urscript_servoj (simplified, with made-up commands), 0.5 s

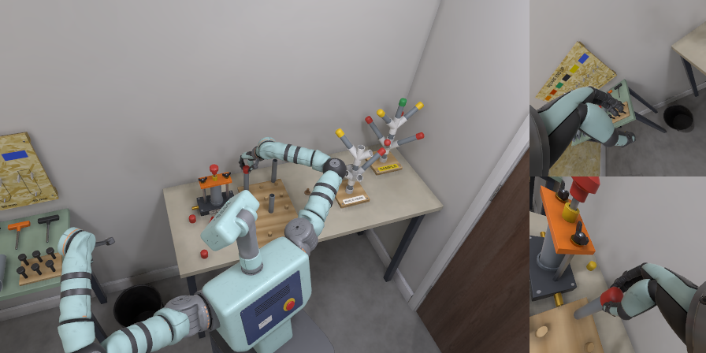R joints 93 93 -77 102 104 -57 40, 589 -348 162, 2 4 -100, 98 19 3, 22, tips 14 22 105, 20 57 106, 4 57 105. L joints 68 126 -22 113 142 -90 53, 418 383 362, 0 0 -100, -100 0 0, 40, tips 12 -13 105, 20 -66 106, 5 -65 105. Torso joints 148. Base. Camera -423 399 1417, 53 -45 -72, -62 -79 3
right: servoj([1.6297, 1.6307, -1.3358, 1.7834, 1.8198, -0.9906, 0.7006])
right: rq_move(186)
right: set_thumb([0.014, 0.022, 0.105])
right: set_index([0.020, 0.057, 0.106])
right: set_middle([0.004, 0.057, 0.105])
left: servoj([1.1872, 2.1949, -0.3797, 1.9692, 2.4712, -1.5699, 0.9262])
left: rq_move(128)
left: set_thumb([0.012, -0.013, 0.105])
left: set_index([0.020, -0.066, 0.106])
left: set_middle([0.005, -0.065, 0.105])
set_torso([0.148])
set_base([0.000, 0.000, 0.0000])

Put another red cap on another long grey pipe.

right: servoj([1.5985, 1.6210, -1.3457, 1.7860, 1.7820, -0.9511, 0.7026])
right: rq_move(233)
right: set_thumb([0.017, 0.057, 0.089])
right: set_index([0.017, 0.036, 0.098])
right: set_middle([0.004, 0.040, 0.098])
left: servoj([1.1792, 2.1887, -0.3677, 1.9655, 2.4700, -1.5768, 0.9321])
left: rq_move(127)
set_base([0.000, 0.000, 0.0002])
